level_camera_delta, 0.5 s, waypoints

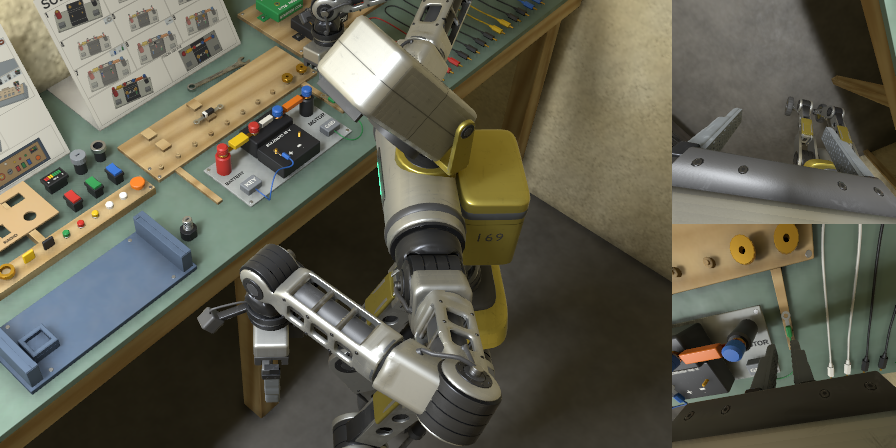R 38 1354 1541, 7 99 -7, 66 1 75, 19. L -51 1164 718, 0 100 0, -5 0 100, 110. Base. Camera 2279, 3 76 64, 100 -4 0

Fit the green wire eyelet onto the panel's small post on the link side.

R504516508501500500500 L501500499 B500500500
